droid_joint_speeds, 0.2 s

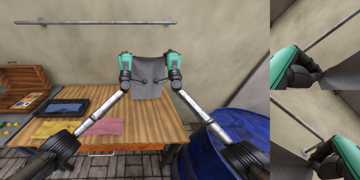R joints 39 29 -31 92 -85 -29 113, 687 -192 1217, 100 1 -6, 6 1 100, 0, tips 14 48 121, 23 52 126, 4 53 126, -13 47 121, -27 49 109. L joints 45 11 -43 84 -83 -41 100, 681 35 1215, 100 0 -6, -6 0 -100, 0, tips 15 -44 124, 22 -52 126, 4 -45 125, -13 -47 121, -28 -49 110. Torso joints 320. Base. Head 0 34. Camera 113 0 1390, 79 0 -61, 0 -100 0

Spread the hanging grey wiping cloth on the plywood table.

[0.24, -0.17, 0.00, -0.39, 0.27, 0.22, -0.22, 1.00, 0.000, 0.000, 0.000, 0.000, 0.000, 0.000, 0.000, 0.000, 0.000, 0.000, 0.000, 0.000, 0.000, 0.000, 0.000, 0.20, -0.16, 0.08, -0.42, 0.21, 0.17, -0.07, 1.00, 0.000, 0.000, 0.000, 0.000, 0.000, 0.000, 0.000, 0.000, 0.000, 0.000, 0.000, 0.000, 0.000, 0.000, 0.000, -0.001, 0.000, 0.000, 0.00, 0.00, 0.00]
